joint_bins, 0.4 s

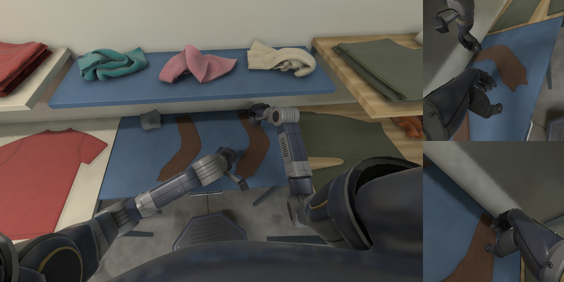R joints 58 22 -50 92 24 -60 -10, 547 -297 865, 15 1 -99, 99 7 15, 36, tips 15 21 125, 21 72 126, 4 72 126, -12 73 121, -28 75 109. L joints 9 23 -78 102 3 -72 32, 336 -125 859, 3 -3 -100, -73 69 -4, 43, tips 15 -18 124, 21 -76 126, 4 -75 125, -12 -76 122, -27 -78 109. Torso joints 617. Base. Head -10 58. Camera 100 -13 1463, 52 -9 -85, -17 -99 0

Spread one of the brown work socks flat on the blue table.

114 143 129 110 131 126 139 95 128 128 128 128 128 128 128 128 128 128 128 128 128 128 128 74 149 142 90 128 142 159 114 128 128 128 128 128 128 128 128 128 128 128 128 128 128 128 128 128 128 128 128 128
